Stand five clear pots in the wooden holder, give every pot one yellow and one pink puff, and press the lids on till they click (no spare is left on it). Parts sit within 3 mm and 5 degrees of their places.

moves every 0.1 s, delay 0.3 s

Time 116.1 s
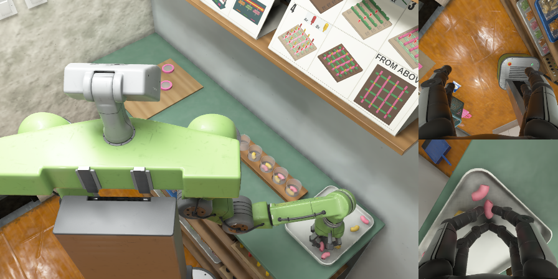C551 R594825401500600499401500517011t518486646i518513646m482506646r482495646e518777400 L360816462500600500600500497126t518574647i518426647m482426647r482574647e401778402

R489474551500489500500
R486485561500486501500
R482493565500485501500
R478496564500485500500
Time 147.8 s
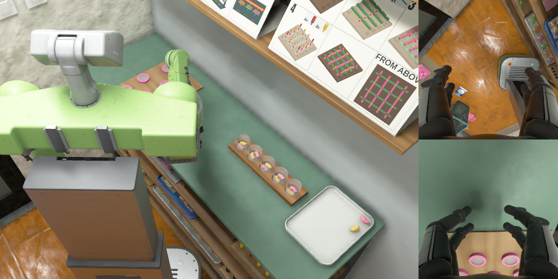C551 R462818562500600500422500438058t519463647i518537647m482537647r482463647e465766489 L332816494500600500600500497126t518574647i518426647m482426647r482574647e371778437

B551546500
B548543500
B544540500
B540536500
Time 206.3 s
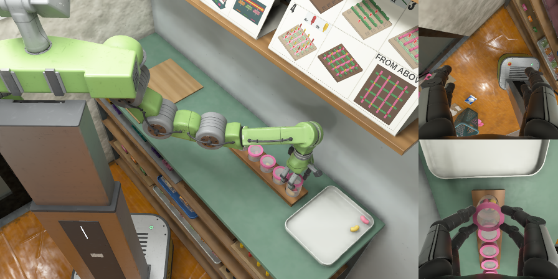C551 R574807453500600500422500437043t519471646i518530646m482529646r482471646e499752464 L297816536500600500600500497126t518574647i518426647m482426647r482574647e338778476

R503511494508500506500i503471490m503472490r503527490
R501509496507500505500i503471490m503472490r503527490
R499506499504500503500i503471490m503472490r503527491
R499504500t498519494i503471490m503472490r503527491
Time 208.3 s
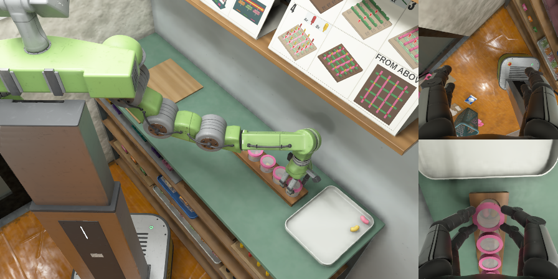C551 R575816452500600500422500438043t518471646i518530646m482530646r482471646e499755464 L296816536500600500600500497126t518574647i518426647m482426647r482574647e338778476

Rt500520494r500527491
hold
R499509499
R499504498
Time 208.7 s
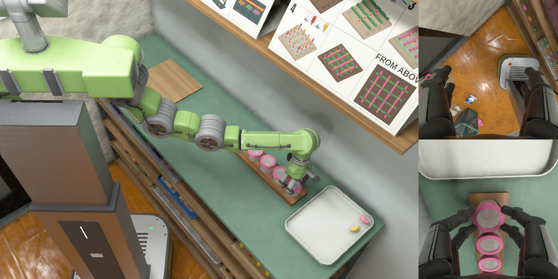C551 R575816452501600500422501438043t518471646i518530646m482529646r482471646e499756464 L296816536500600500600500497126t518574647i518426647m482426647r482574647e338778476

R500500498t500514496i500479494m500480494r500520494
R500500498t500504499i500494499m500494499r500506499
Rt500499500i500501500m500501500r500499500
Rt500499500i500501500m500501500r500499500
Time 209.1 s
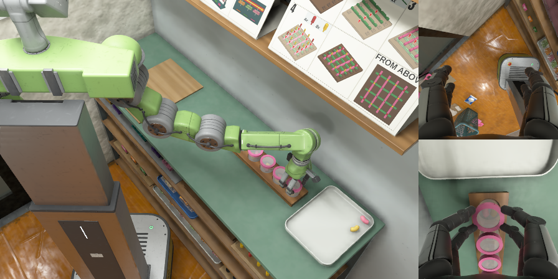C551 R575816452500600500422500437043t519471646i518530646m482529646r482471646e499755464 L296816536500600500600500497126t518574647i518426647m482426647r482574647e338778476

Rt500498500i500501500m500501500r500499500
Rt500498500i500502500m500502500r500498500
Rt500497500i500503500m500503500r500497500
R499500499t500497500m500503500r500497500
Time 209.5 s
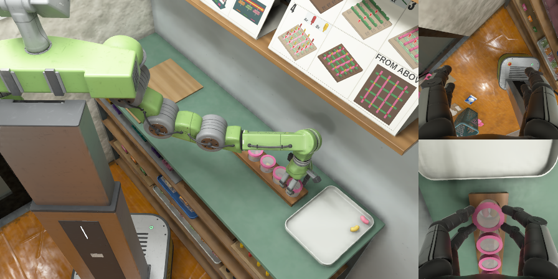C551 R575816452500600500422500438047t519469646i518532646m482531646r482469646e499755464 L297816536500600500600500497126t518574647i518426647m482426647r482574647e338778476

Ri500501500
hold
R498495499t499497500i500503500m500504500r500496500
R497482497t499491501i500509501m500509501r500491501
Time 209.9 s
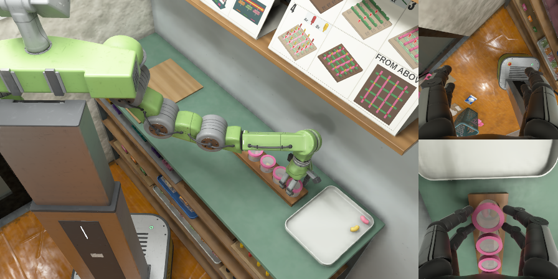C551 R575816452500600500422500438053t519466646i518535646m482534646r482466646e499755463 L297816536500600500600500497126t518574647i518426647m482426647r482574647e338778476

R497466493t500490501i500511501m500510501r500489501
R495453489i500508500
R493448486t500497500m500504500
R493456487
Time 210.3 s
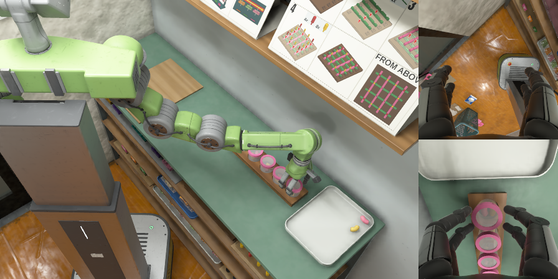C551 R575811451500600500422500437064t518460647i518539647m482540646r482461647e498753463 L297816536500600500600500497126t518574647i518426647m482426647r482574647e338778476

R495470491
R497485496
R499494499
hold
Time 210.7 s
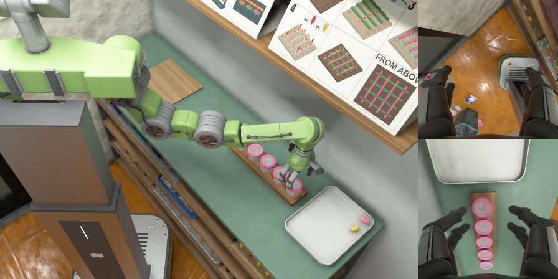C551 R572793446500600500422500438074t518455647i518545647m482545647r482455647e498746461 L297816535500600500600500497126t518574647i518426647m482426647r482574647e338778476

hold
hold
hold
R498499500
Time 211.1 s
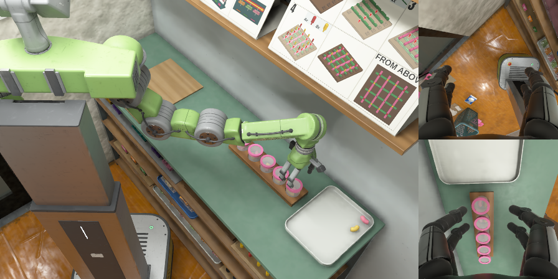C551 R572790445500600500422500438074t518455647i518545646m482545647r482455647e499744460 L297816536500600500600500497126t518574647i518426647m482426647r482574647e338778476

R498499500
R498499500
hold
hold
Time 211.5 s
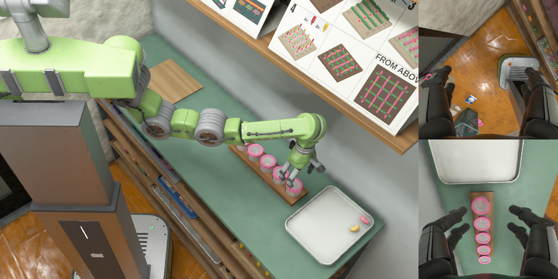C551 R572790445500600500422500438074t518455647i518545646m482545647r482455647e498744460 L297816536500600500600500497126t518574647i518426647m482426647r482574647e338778476

hold
hold
hold
hold
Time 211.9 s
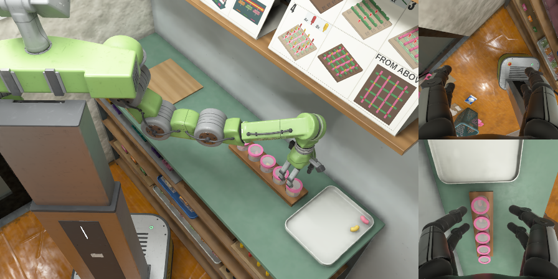C551 R572790445500600500422500438074t518455647i518545646m482545647r482455647e498744460 L297816536500600500600500497126t518574647i518426647m482426647r482574647e338778476

done
